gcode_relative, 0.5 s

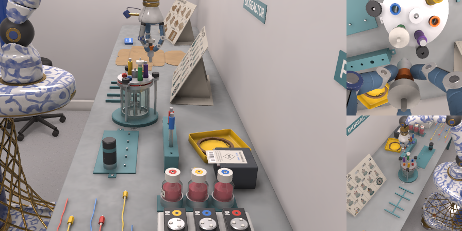R 507 111 300, 1 -1 -100, 59 80 -1, 16, tips 0 -17 146, 15 8 146, -13 7 146. Base. Camera 705 -1297 668, -7 91 -41, 100 9 3

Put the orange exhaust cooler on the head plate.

G91 G1 X-41.3 Y57.7 Z-33.9 A0.0 B-0.2 C-5.3 S1.9
